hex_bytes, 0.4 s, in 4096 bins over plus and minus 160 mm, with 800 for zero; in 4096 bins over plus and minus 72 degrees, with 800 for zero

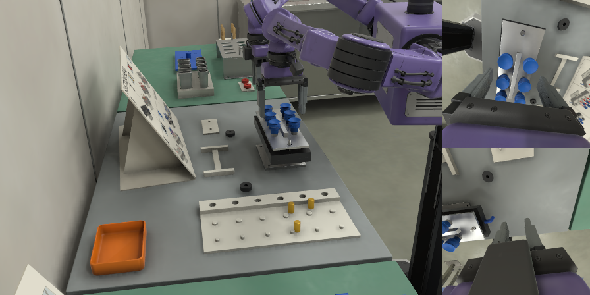R 92 455 1356, -1 100 0, -16 0 99, 36. L 132 446 1103, 0 100 -1, -100 0 -10, 94. Base. Camera 595, -2 44 90, 100 5 0

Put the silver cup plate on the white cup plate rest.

7DD81E7D98017FE8259DB7617FBA16800800800000800800800
